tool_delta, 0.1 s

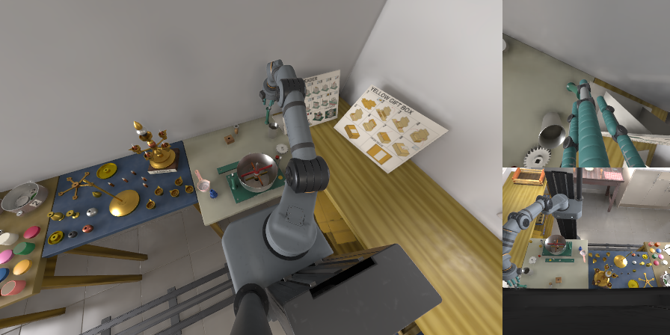R 108 672 877, 0 91 41, -4 -41 91, 43. Base. Head -22 58. Camera 823, 0 85 53, 100 0 0

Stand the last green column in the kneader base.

R500496520500500500500 B500500500 E501499
